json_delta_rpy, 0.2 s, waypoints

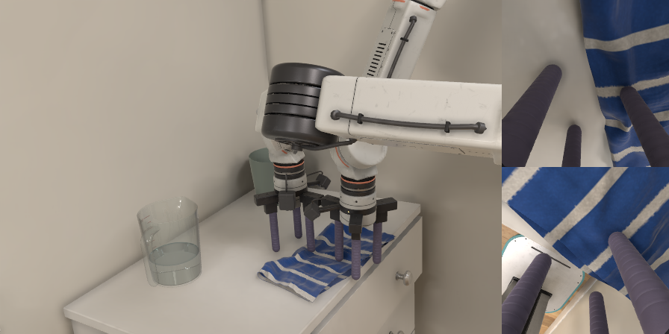R 504 10 813, 5 -1 -100, 99 -15 5, 69. L 661 -16 814, 0 0 -100, -99 16 0, 70. Camera 51 948 1383, 56 -76 -32, -82 -56 -10

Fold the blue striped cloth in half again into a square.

{"right": {"position": {"x": -4.0, "y": 0.7, "z": -0.9}, "rotation": {"roll": -0.1, "pitch": 0.3, "yaw": 0.0}, "grip": 0.59}, "left": {"position": {"x": 0.1, "y": 0.4, "z": -2.9}, "rotation": {"roll": -0.1, "pitch": -0.2, "yaw": 0.0}}}
